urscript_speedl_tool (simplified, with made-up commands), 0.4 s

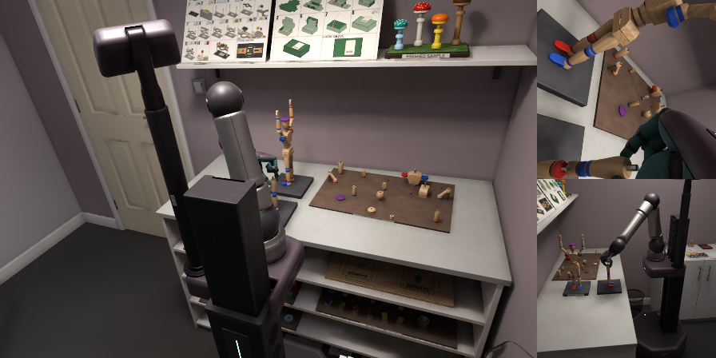R -56 688 1188, 28 91 -31, 80 -4 60, 9, tips 15 30 124, 16 64 126, 6 45 62, -10 43 56, -22 42 51. Base. Camera 859, -5 50 87, 99 10 0

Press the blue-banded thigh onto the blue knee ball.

speedl(in_tool([0.007, -0.002, 0.001, -0.03, -0.08, 0.01]), a=5)
rq_move(255)
set_thumb([0.007, 0.039, -0.022])
set_index([0.010, -0.040, -0.025])
set_middle([0.000, 0.000, 0.003])
set_ring([0.000, -0.001, 0.003])
set_little([0.002, -0.003, 0.003])
set_base([0.000, 0.000, 0.000])
